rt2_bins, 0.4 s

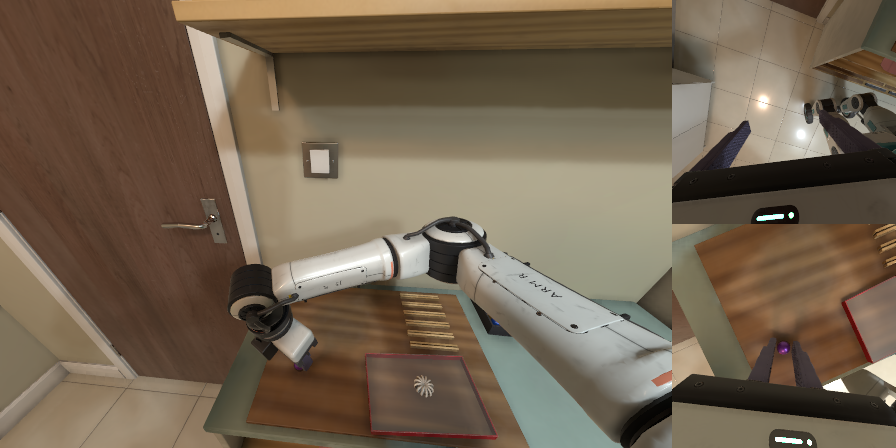R 439 -58 40, 13 -21 -97, -84 -53 0, 30. L 271 400 196, 0 0 -100, 0 -100 0, 128. Base. Head -21 30. Camera 154 -32 530, 81 -31 -50, -36 -93 0

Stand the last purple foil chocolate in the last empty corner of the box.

0 128 128 128 128 128 128 216 128 128 128 128 128 128 0 128 128 128 128 128
